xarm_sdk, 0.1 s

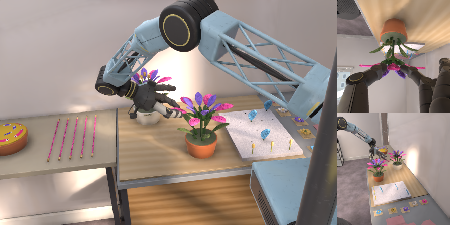R 670 365 218, 7 -85 -53, 100 8 1, 33, tips 0 -30 175, 30 118 162, 0 27 178, -30 118 163. Camera -433 467 864, 86 -6 -51, -9 -100 -3
arm.set_servo_cartesian([670.1, 365.1, 218.4, 179.4, 58.1, 93.9])
arm.set_gripper_position(186)
arm.move_thumb(0.0, -29.6, 175.5)
arm.move_index(30.3, 118.2, 162.5)
arm.move_middle(0.0, 26.9, 177.7)
arm.move_ring(-30.3, 117.5, 162.6)

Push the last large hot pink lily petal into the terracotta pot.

arm.set_servo_cartesian([670.2, 359.1, 215.1, 179.4, 58.0, 93.9])
arm.set_gripper_position(166)
arm.move_thumb(0.0, -28.4, 175.1)
arm.move_index(30.3, 118.5, 162.0)
arm.move_middle(0.0, 24.7, 177.1)
arm.move_ring(-30.3, 117.9, 162.1)
